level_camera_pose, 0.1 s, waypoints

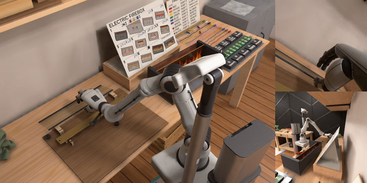R -321 1117 1085, -43 78 44, -54 -62 57, 37, tips 21 37 176, 34 95 178, 9 96 178, -14 57 94, -30 55 85. Base. Camera 1199, 0 68 73, 100 0 0
R420779521457578544446438557037t500500500i500500500m500500500r500500500l500500500 B500500500

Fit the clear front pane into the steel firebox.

R420780521457578545446438557037l500500499
